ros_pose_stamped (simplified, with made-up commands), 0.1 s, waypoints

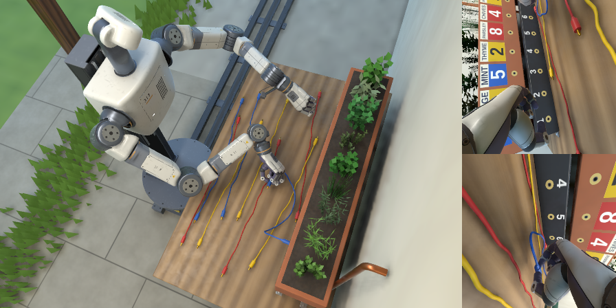R 607 -79 34, -2 -73 -69, 100 1 -3, 3, tips 17 33 107, 18 57 109, 6 45 63, -10 42 56, -22 42 51. L 649 296 90, 57 48 -67, -65 76 0, 16, tips 17 -25 107, 17 -69 108, 6 -43 74, -10 -40 66, -21 -39 60. Base. Camera 799 -553 1422, -26 35 -90, 91 40 -10
right_pose: {position: {x: 0.6066, y: -0.0793, z: 0.0345}, orientation: {x: 0.643, y: 0.657, z: -0.288, w: 0.270}}
right_gripper: {position: 0.0028}
right_thumb: {thumb_x: 0.0171, thumb_y: 0.0329, thumb_z: 0.1071}
right_index: {index_x: 0.0185, index_y: 0.0568, index_z: 0.1086}
right_middle: {middle_x: 0.0064, middle_y: 0.0446, middle_z: 0.0626}
right_ring: {ring_x: -0.0101, ring_y: 0.0425, ring_z: 0.0558}
right_little: {little_x: -0.0221, little_y: 0.0416, little_z: 0.0507}
left_pose: {position: {x: 0.6492, y: 0.2960, z: 0.0897}, orientation: {x: -0.315, y: 0.858, z: 0.140, w: 0.381}}
left_gripper: {position: 0.0157}
left_thumb: {thumb_x: 0.0172, thumb_y: -0.0254, thumb_z: 0.1067}
left_index: {index_x: 0.0170, index_y: -0.0688, index_z: 0.1079}
left_middle: {middle_x: 0.0060, middle_y: -0.0433, middle_z: 0.0744}
left_ring: {ring_x: -0.0099, ring_y: -0.0403, ring_z: 0.0656}
left_little: {little_x: -0.0214, little_y: -0.0387, little_z: 0.0598}
base: {forward: 0.0000, left: 0.0000, turn_left: 0.000}

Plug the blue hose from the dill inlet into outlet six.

right_pose: {position: {x: 0.6165, y: -0.0843, z: 0.0455}, orientation: {x: 0.570, y: 0.738, z: -0.263, w: 0.249}}
right_gripper: {position: 0.0005}
right_thumb: {thumb_x: 0.0188, thumb_y: 0.0439, thumb_z: 0.1010}
right_index: {index_x: 0.0214, index_y: 0.0443, index_z: 0.1012}
right_middle: {middle_x: 0.0064, middle_y: 0.0446, middle_z: 0.0625}
right_ring: {ring_x: -0.0102, ring_y: 0.0427, ring_z: 0.0556}
right_little: {little_x: -0.0218, little_y: 0.0416, little_z: 0.0506}
left_pose: {position: {x: 0.6491, y: 0.2958, z: 0.0897}, orientation: {x: -0.311, y: 0.860, z: 0.136, w: 0.381}}
left_gripper: {position: 0.0159}
left_thumb: {thumb_x: 0.0172, thumb_y: -0.0255, thumb_z: 0.1067}
left_index: {index_x: 0.0171, index_y: -0.0683, index_z: 0.1079}
left_middle: {middle_x: 0.0060, middle_y: -0.0434, middle_z: 0.0745}
left_ring: {ring_x: -0.0106, ring_y: -0.0413, ring_z: 0.0646}
left_little: {little_x: -0.0212, little_y: -0.0387, little_z: 0.0599}
base: {forward: 0.0000, left: 0.0000, turn_left: 0.001}
